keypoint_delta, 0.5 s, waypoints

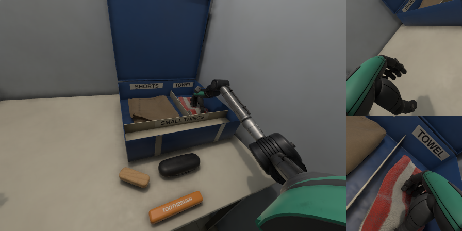R 185 405 633, 0 100 0, -37 0 93, 91, tips 9 -26 117, 21 80 126, 4 80 125, -12 81 122, -28 83 110. L -383 301 126, 0 99 13, -9 13 -99, 62, tips 15 -8 124, 21 -85 126, 4 -86 125, -13 -86 122, -28 -88 109. Base. Head -30 24. Camera 434, 8 60 80, 99 -13 0

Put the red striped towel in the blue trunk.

R492500515501500496497500505t500499499i500499500m500500500r500500500l500500500 L500500500499501496500500505t500501500i500500500m500500500r500501500l500500500 B500500500
